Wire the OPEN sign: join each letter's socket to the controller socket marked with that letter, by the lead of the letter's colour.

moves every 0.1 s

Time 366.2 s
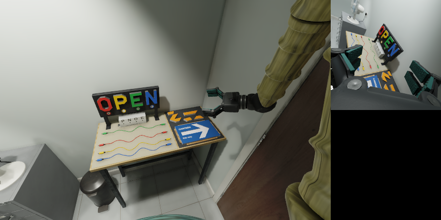C539 R550593385416531544534466588112e564470313

hold
R496502495498496502500
R490505488494489505500
R483509479489481508500e510514519
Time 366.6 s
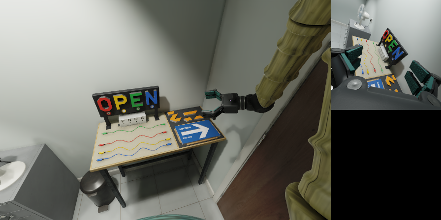C538 R547595381410529533525473593112e566471315

R477513471485473511500e509522529
R473515467484468512500e508528535
R473515466485466511460e503532538
R474515466487464511460e507534537
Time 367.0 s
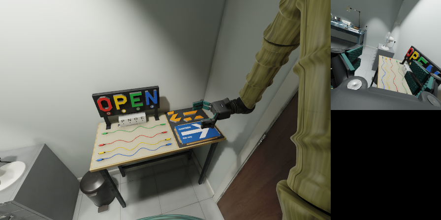C539 R536601367403515482481496598107e568482329

R475516467489463510460e521536533
R476516469491463510460e526538530
R476517471494463509460e519540530
R475518473498462509472e501539531
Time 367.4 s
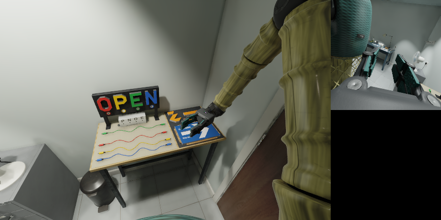C539 R525609354427498431431500573035e576498342

R473518475501462510500
R472519477503463510500
R472520480505464510500
R472520484506464512500
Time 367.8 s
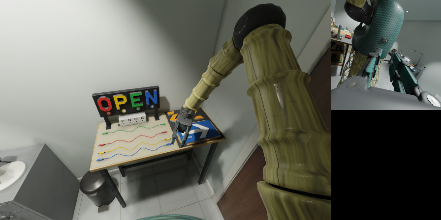C539 R513617344477494403404484524030e562512354

R472520488506464513500
R470520492506465514500
R468519496506466514500
R466518500505466515500
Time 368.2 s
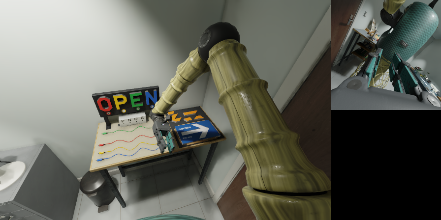C539 R500626342531504405412463470030e539522359

R464518504505466516500
R460520507506467518500
R456521510507468519500
R452523512509470521500
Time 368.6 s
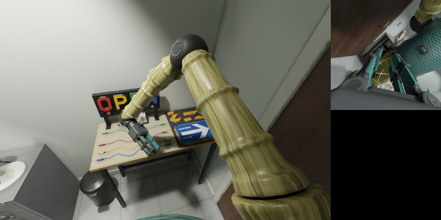C539 R481635346569526433451449430030e518529358

R449524515511472524500
R446526517512476526500
R444526517513480527500
R443527518514484528500e489497494
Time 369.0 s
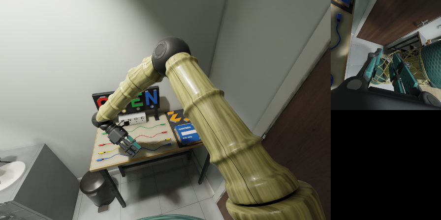C539 R457647353570563467499454411030e504530353

R443526518514488529500
R443527517513492530500
R443527517512496530500e502505503
R443528517511499529500e504510506
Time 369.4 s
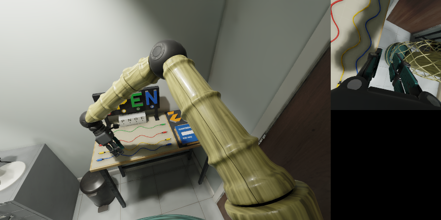C539 R431659361540591488525476406030e502532353

R443529517510501529500e502513506
R448530514508502527500e502516507
R457531511506503524500
R470528509504504518500
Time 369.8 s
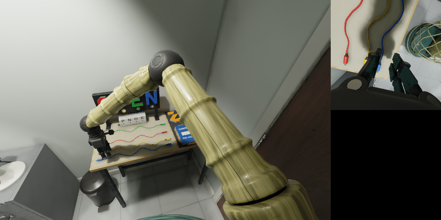C539 R409672366505600497528496404030e501539355

R485524505502503512500
R495516503501502507500
R500507501501502503500
R502501501
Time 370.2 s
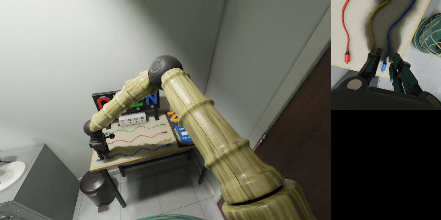C539 R406678367496600499526500404030e500543356

hold
hold
hold
R500500500
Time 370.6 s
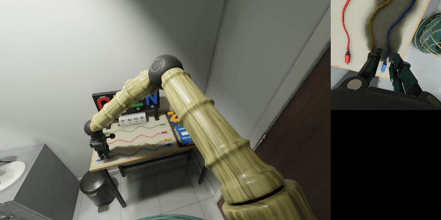C539 R407678367496600499526500403030e500543356

R499502499
R499504499
R499506499
R498505499
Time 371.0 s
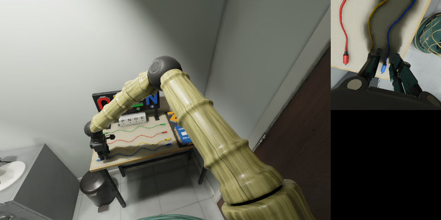C539 R406680367496600499526500403030e499544356

R498505499
R498505499500499499500
R498505498
R498505498500500500500
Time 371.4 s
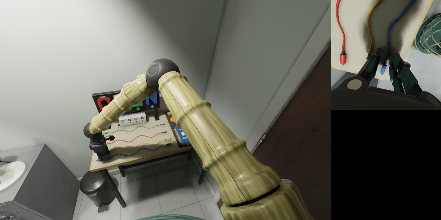C539 R405682366497600499527500404030e498546356

R497504498
R497504498
R497504498
R497504498
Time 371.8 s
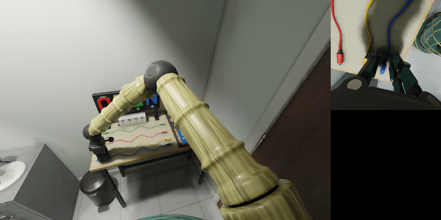C539 R404684365497600499526500404030e496547355

R497504499
R497504499e500507502
R497504498e500507502
R498505498e498504500
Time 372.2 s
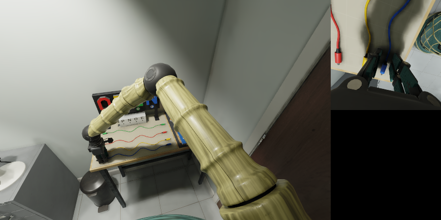C539 R402685365497600499526500404030e495550356

R501500500
hold
hold
R500500499
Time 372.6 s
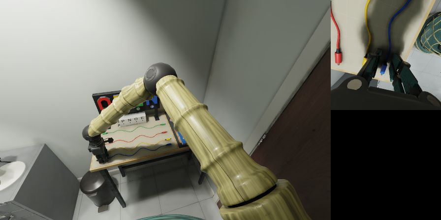C539 R403685365497600499526500404030e495550356

hold
hold
R500500500500500500470
hold
hold
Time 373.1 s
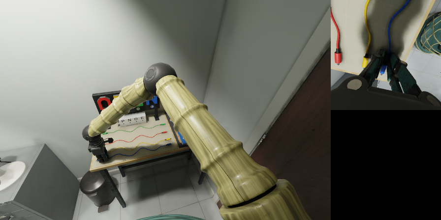C539 R403685365497600499526500404012e495550356

hold
hold
hold
R500487500499501502500
R501475501499504504500
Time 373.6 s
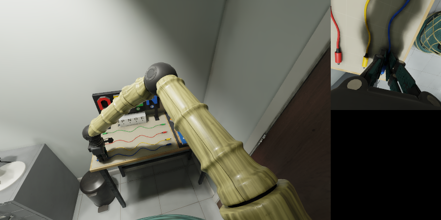C539 R403684365496600499526500403011e497548356

R507469512497511512500
R513470521494518520500
R517475530492521523500
R519483532491522522500e568507522
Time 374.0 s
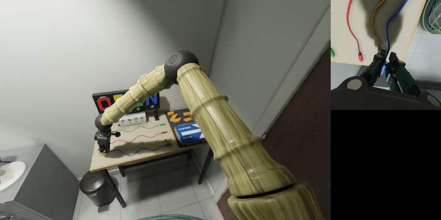C539 R407671373471596496503497400011e517541362

R519487532489524521500
R519488532488525518500
R521490535487526513500
R523494538486528507500
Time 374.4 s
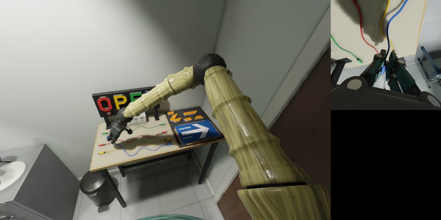C539 R416666388445584497468476408011e542546368

R523498538486528498500
R522500537487527490500
R521504534490525484500e470476490
R520506532492524480500
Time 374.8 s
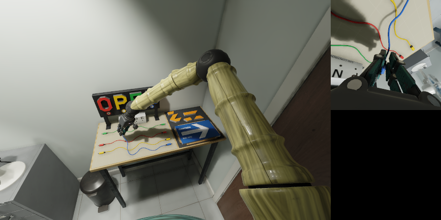C539 R426666404454589501432466435011e540541367

R520509532493523477500
R518511532495522476500
R512516529497520477500
R507520525498517480500
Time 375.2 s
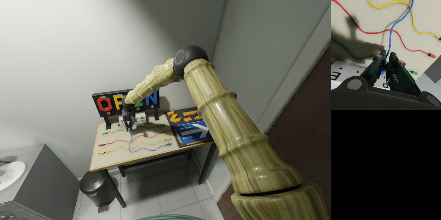C539 R434671418486599503407488465011e518538361

R501521518499510487500
R498518512500504494500
R499510505
R500502500501500499500
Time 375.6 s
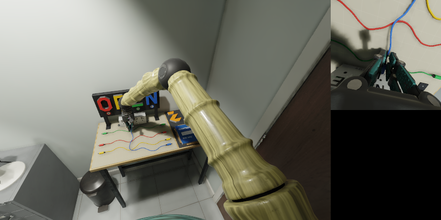C539 R434678424499600502403499475011e507547360

hold
hold
hold
R497499507500499500500
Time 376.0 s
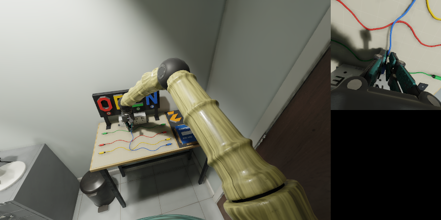C539 R434678424499600502403500475011e507547360

R493498512
R494499511
R496500508
R498500507501500500500
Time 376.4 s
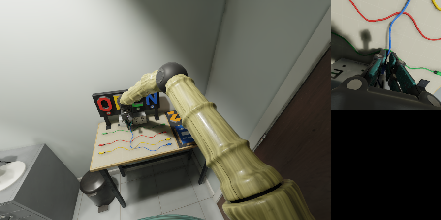C539 R432678428499600502403500474011e505551360

R498499507
R497499509
R496499511
hold
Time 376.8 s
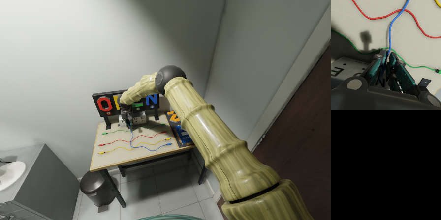C538 R431678431500600501403501474011e504554361

R497500508
R498500504e505499501
R499499501
R499499499
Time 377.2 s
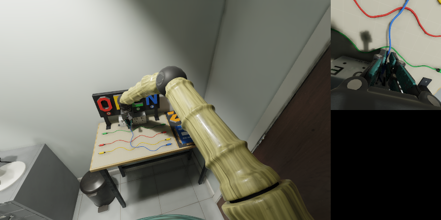C539 R432678431500600502403500474011e505554361

R499499498
hold
hold
R500499500500500500500
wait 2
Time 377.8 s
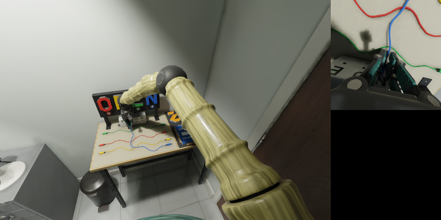C539 R432678431500600503403500474011e505553361

hold
R500500499500500500518
hold
hold
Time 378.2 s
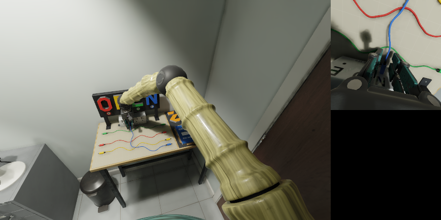C539 R432678430500600503403500474030e505553361

R500499500
R500495499
R500483496500501502500
R506475491500505507500
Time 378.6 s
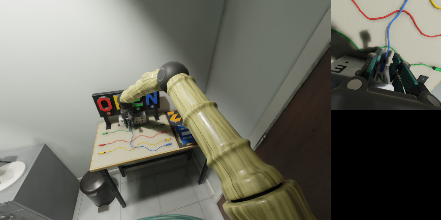C539 R432673429497600503403498476029e507550360

R518474486500513516500
R529480482499519523500
R535488483497522526500
R535496483495523525500
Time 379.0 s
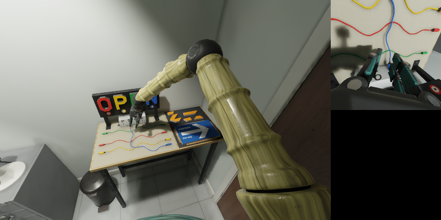C539 R444666422466594507406465505029e531533363

R535500483493524524500
R536502483490525521500
R540503483487527516500
R541503482485528509500
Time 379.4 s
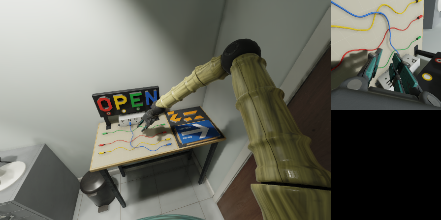C539 R461667414445583512429446546029e562533364

R540503481484528499500
R538503481484527491500
R536504482485526485500
R536505483486525481500e432458477
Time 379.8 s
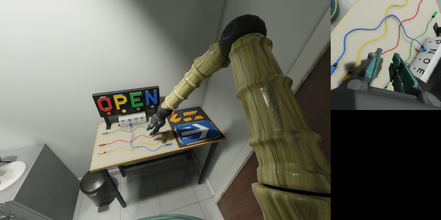C539 R478669407462592512450469581029e555518358

R537507485487523478500e427469477
R536511487488522476500e425483479
R530517491491520477500
R521522495493515481500
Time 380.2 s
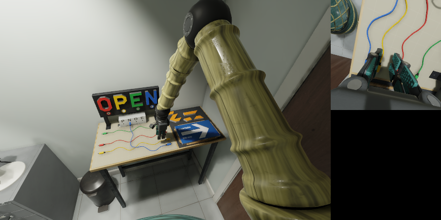C539 R493674401495600503473495596029e526510350

R512523499496508488500
R506518502499503494500
R503509501
hold
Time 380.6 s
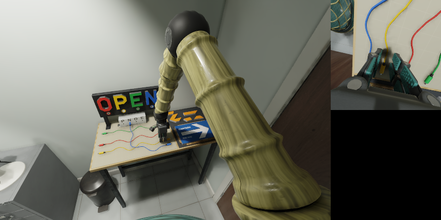C539 R495680401503600501478500598029e514516349

hold
hold
hold
R502501500500499500500
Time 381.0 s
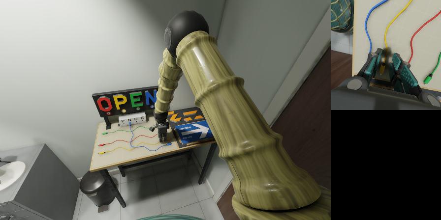C539 R495680402503600501478500597029e513516349

R503503499500498500500
R504504499500497500500
R504504500500497500500
R504504500
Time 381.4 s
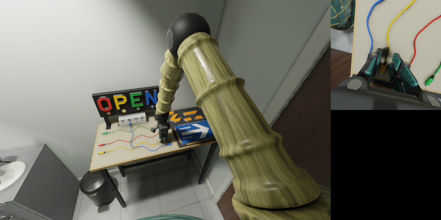C539 R497682401503600501474500597029e515517350

R503504501
R503504501
R503504501
R503505501
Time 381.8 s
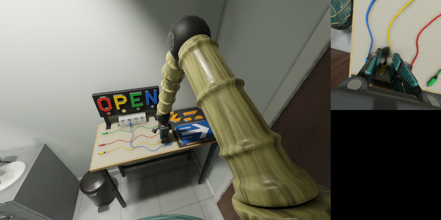C539 R498684402503600501474500597029e516518352

R503505502
R503504502
R503504501
R499500500
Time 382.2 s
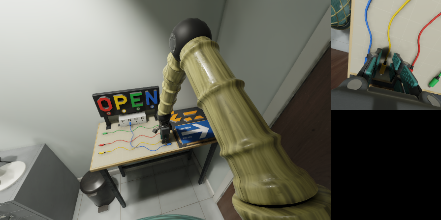C538 R499685403503600501474500597029e517520353

hold
hold
R500500499
hold
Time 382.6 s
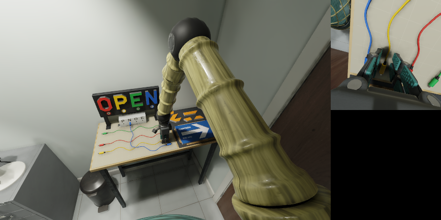C539 R499685402503600501474500597029e516519352

hold
R500500500500500500471
hold
hold
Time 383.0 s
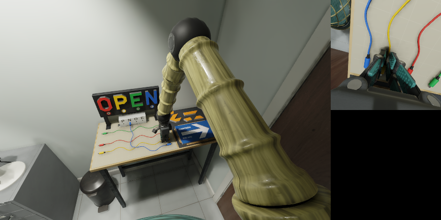C539 R499685402503600501474500597011e516519352

hold
hold
hold
R499487500500499501500
R496474500501496504500
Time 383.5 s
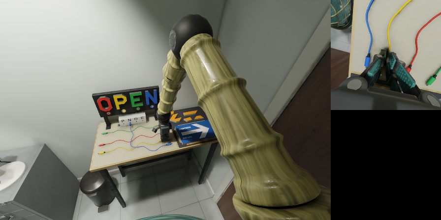C539 R498681402502600502472499596011e517518351

R483469503504490511500
R468472505507483519500
R460477508509479523500
R458482509511478523500
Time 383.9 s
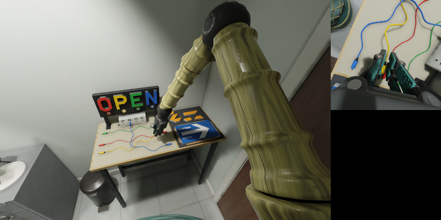C539 R484670405474596509451478585011e539512353

R456486508512477522500
R454488508513475520500
R452489509514473515500
R449492510515472509500e521542517
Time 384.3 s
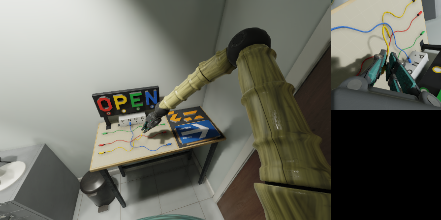C539 R463665409447584511432450554011e563526361

R447496509514472500500e486528513
R447500508513472491500e455512507
R450503507510474484500
R453505507508476479500
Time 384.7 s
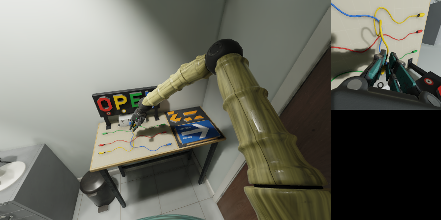C539 R442665413458591505410458513011e548534365

R456508508507477476500
R458511510506479476500
R464516513504481477500
R472521515502484479500e437541491
